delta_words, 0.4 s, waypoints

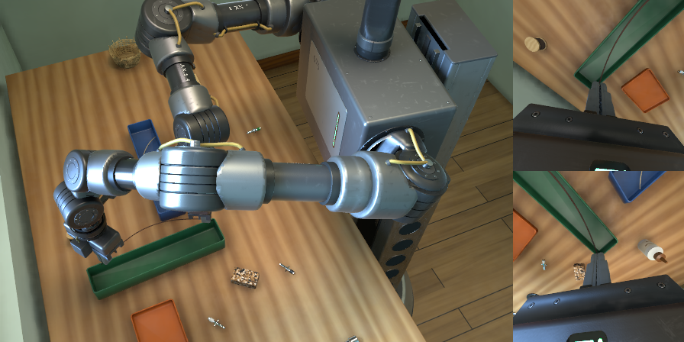R -114 1018 648, 0 100 0, 9 0 100, 0. L -326 1017 545, 0 100 0, 84 0 -55, 2. Base. Camera 1142, 0 79 61, 100 0 0

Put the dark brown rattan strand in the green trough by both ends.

R left 4 down 60 away 1 ccw 10 L left 14 down 61 cw 12 open 3 B500500500
